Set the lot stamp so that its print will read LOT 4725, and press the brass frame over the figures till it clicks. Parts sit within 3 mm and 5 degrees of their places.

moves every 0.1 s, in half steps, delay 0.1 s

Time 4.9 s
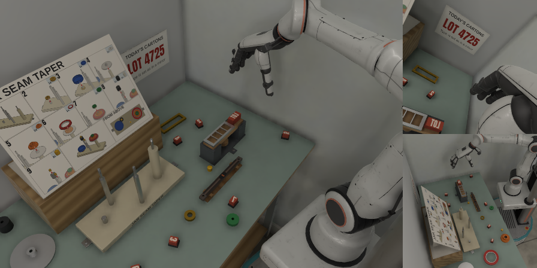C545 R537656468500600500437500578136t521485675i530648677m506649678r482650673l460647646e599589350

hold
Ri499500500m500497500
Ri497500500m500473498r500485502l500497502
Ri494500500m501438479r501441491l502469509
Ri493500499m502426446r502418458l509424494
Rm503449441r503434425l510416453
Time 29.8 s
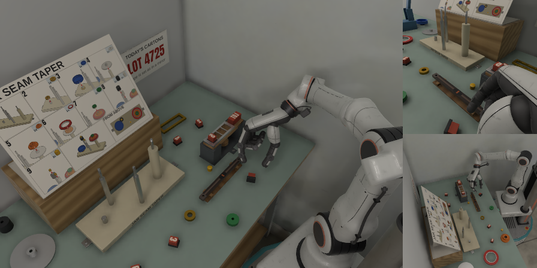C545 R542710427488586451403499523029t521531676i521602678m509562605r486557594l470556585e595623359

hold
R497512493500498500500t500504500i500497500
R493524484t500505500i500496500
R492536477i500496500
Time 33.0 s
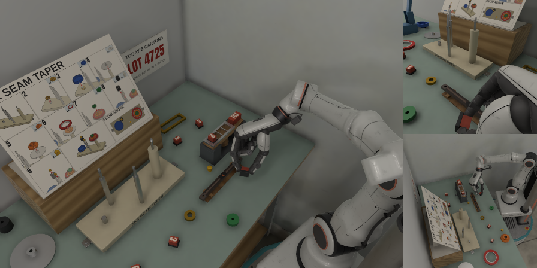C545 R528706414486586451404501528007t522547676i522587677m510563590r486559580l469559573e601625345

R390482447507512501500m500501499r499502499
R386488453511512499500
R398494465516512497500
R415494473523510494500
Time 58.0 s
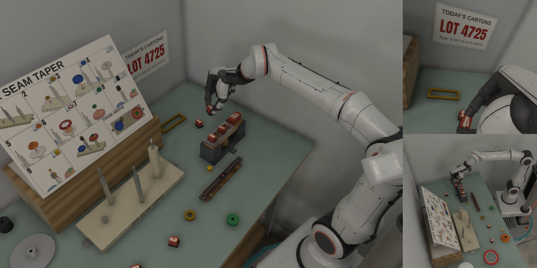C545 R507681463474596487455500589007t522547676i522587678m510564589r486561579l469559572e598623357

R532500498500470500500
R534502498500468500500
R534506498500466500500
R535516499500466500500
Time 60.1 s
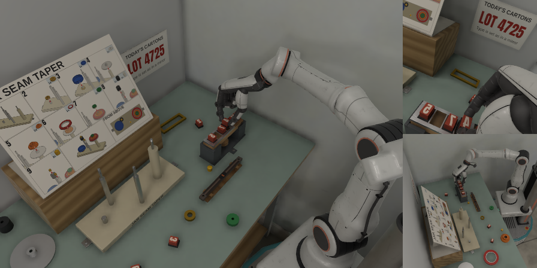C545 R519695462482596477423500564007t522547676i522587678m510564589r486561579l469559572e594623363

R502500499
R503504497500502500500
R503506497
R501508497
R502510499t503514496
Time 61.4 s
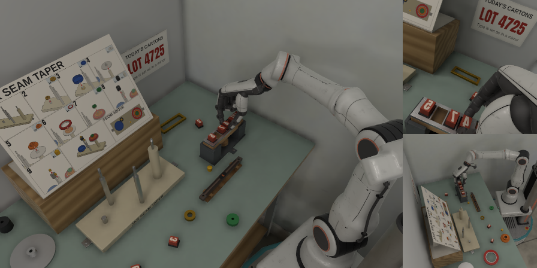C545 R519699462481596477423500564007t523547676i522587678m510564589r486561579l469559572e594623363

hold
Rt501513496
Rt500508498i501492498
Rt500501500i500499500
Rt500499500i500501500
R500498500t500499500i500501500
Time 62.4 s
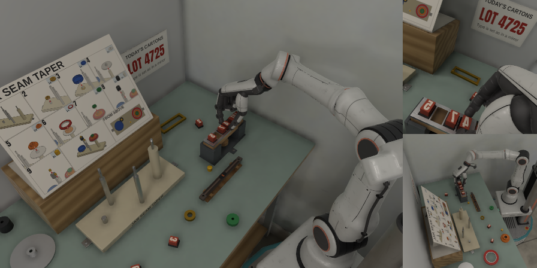C545 R519698462481596477423500564012t523543677i522591678m510564590r486561579l469559572e594623363

R502482499m499499510r500496507l501498508
R500466500t499495500m499500508r500498508l500499506
R494452505504504498500m500500507
R477448517506508495500m500500503r500501505l500500502
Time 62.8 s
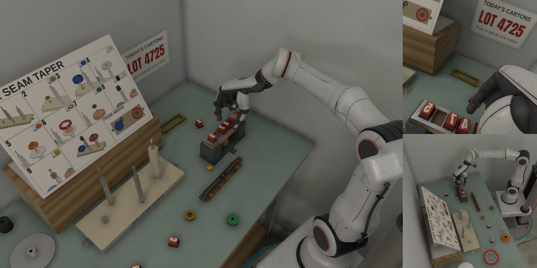C545 R519693462481596478424500565026t522533677i521601678m509561600r486557589l469556580e595623362

R458458533509514491500m500500503r500500503l501500502
R442482551514518487500m500501503r500500503l501500502
R430504563517522484500l501500502
R429528566517522484500
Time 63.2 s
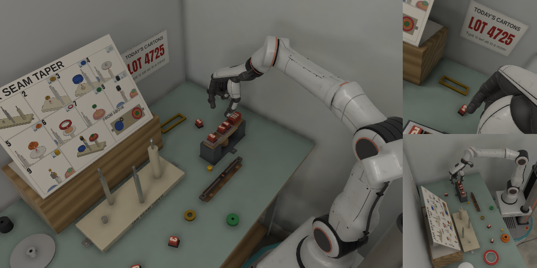C545 R511686469486598485430501571027t522533677i521601678m509561604r486557593l469556582e593623366

R434550563518522485500l500499502
R444568554516520486500
R458572539512516488500
R481560520508508494500
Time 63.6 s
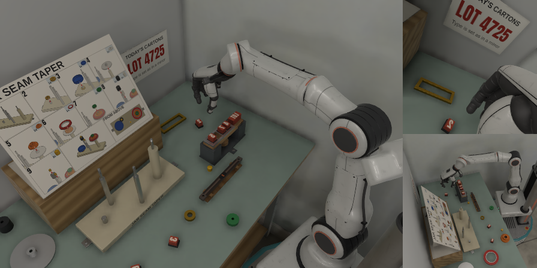C545 R497698484499600497444501583027t522533677i521601678m509562605r486557594l469555585e581626380

R494542507l501500500
R502520499
hold
hold
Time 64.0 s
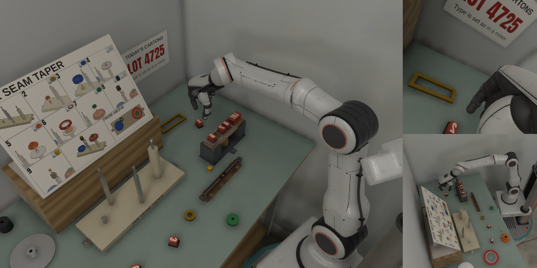C545 R495706486500600500446500584027t522533677i521601678m509562605r486557594l470555585e580626381

hold
hold
hold
R498514501t500502500i500497500
R496530502t500505500i500494500
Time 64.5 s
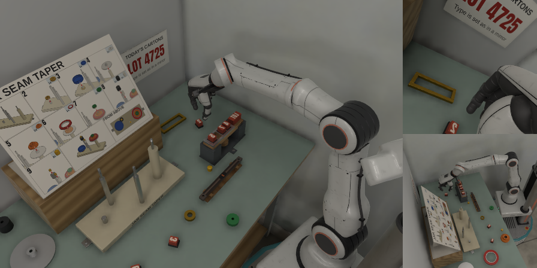C545 R495706486500600501446499584027t522533677i521600678m509562605r486557594l470555585e580626381

R496546500
R498548501t499500500i500498499
R500538500t500504499i500494498m500500499r500500499l500500499
R502524499t500501500i500499500m499500500r499500500l500501500
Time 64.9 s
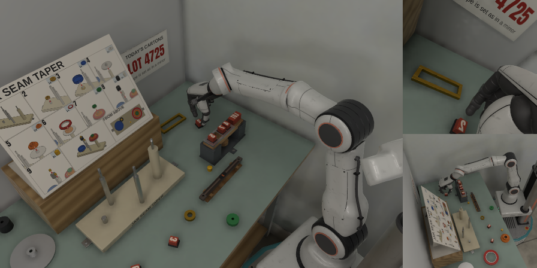C545 R494717487500600500446500584019t521537676i522594677m509562605r486557594l470555584e578627383

R502510499t500503500i500498500l500500499
Rt501507499i501493499m500500497r500501497l500501497
R502498499t501514497i502486497m500500495r500500496l501501496
Rt499498501i499503501m500500502r500500501l501500502
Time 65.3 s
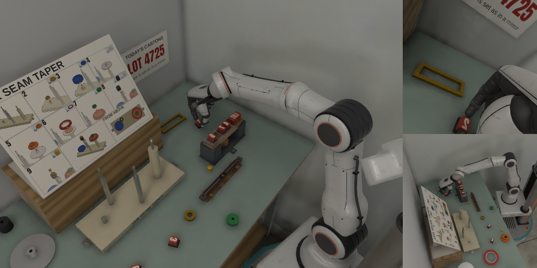C545 R494718487500600500445500584008t522545675i523587677m509562601r486557591l470557581e578627383

Rt499493501i498508501m500500503l500500502
Rt499493501i498509501m500500503l500500502
Rt500500501i499501500m500500501l500499501
Rt500506500i500495500
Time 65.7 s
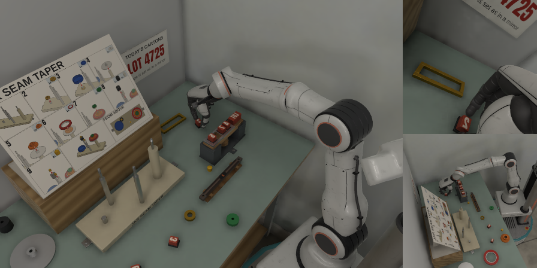C545 R494718487500600500445500584019t521538677i521595678m509562605r486557593l469556584e578627383

Rt500507500i501490500m499500500
Rt500506500i501495500l501500500
Rt500504500i501496500
Rt501504499i501496499
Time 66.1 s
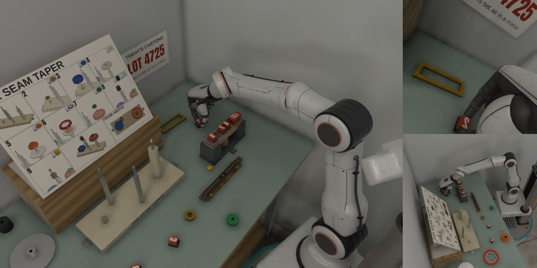C545 R494718487500600500445500584008t521545677i522588678m508562605r486557594l470555585e578627383

Rt501509497i501490497m501500496r500500496l500501497
Rt501514495i501486495m501500495l501500496
Rm501500495r500500496l501501496
R502494499t501514496i502486496m500500495r500500496l501501496
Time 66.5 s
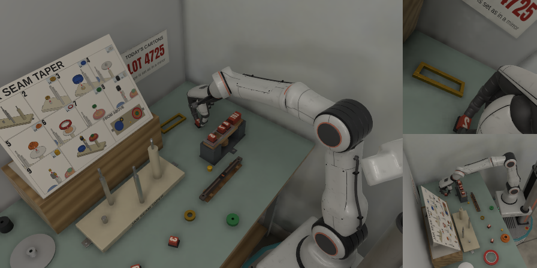C545 R494718487500600500446500584006t521546676i522586677m509562600r486557590l470556581e578627383

R502484499m500500496r500501496
R502464495m500500496r500501496l500501497
R504442489m500500496r500501496l500501497
R506422471500494500500m500500496r500501496l500501497
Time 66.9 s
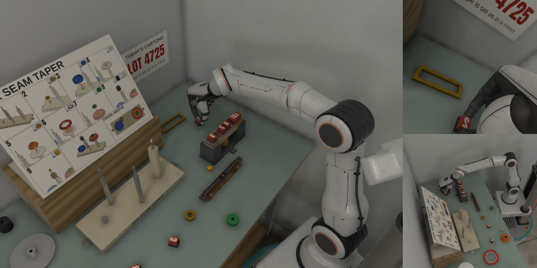C545 R494711486500600501446499584006t521546676i522586678m509562595r486558584l469558576e580626381

R514414445500486500500m500500496r500501496l500501497
R521414425500482500500m500501496l500501497
R525420411499478498500r499502498l500501498
R532430406497476499500
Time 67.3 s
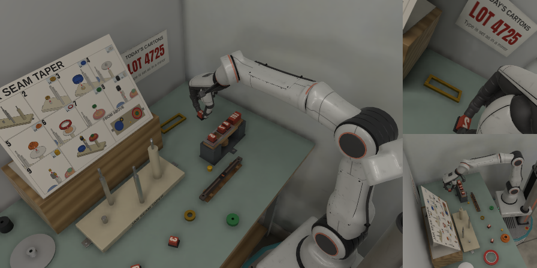C545 R497695474500600502437498578007t521546676i522586678m510563590r486559581l469559573e586624373

R541444407497476499500
R548466418497480499500
R549492434497482499500
R536522459497488497500
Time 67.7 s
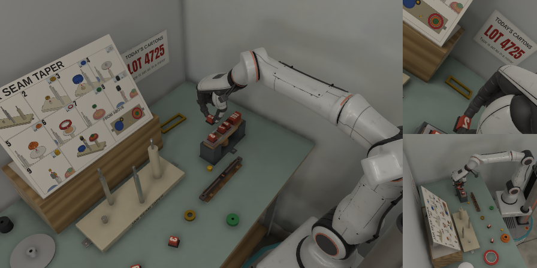C545 R507686454500600503425498566007t521546676i522586678m510563590r485560580l469559572e601624354

R521544479495494498500
R508546494
R502532499
R500516500500500500500
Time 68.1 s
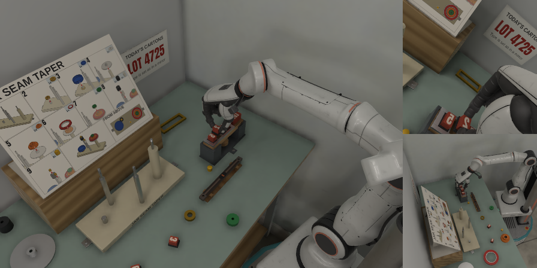C545 R510694451500600500423500564007t521546676i522586678m510563590r485560580l469559572e602624353

hold
hold
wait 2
R502500499
R504502498500504500500
